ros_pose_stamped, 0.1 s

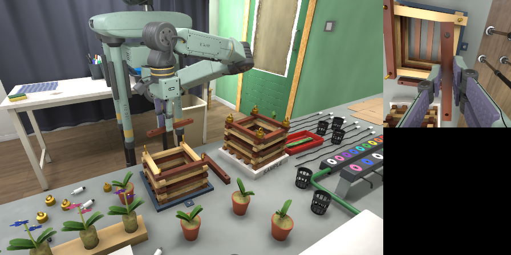R 550 -95 185, 0 1 -100, -99 -14 -1, 15. Base. Camera 1097 -297 471, -79 41 -46, 47 88 -1
pose: {position: {x: 0.5500, y: -0.0951, z: 0.1847}, orientation: {x: -0.755, y: 0.655, z: 0.000, w: 0.004}}
gripper: {position: 0.0151}
base: {forward: 0.0000, left: 0.0000, turn_left: 0.000}

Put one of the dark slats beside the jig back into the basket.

pose: {position: {x: 0.5388, y: -0.1157, z: 0.1607}, orientation: {x: -0.709, y: 0.705, z: 0.000, w: 0.000}}
gripper: {position: 0.0093}
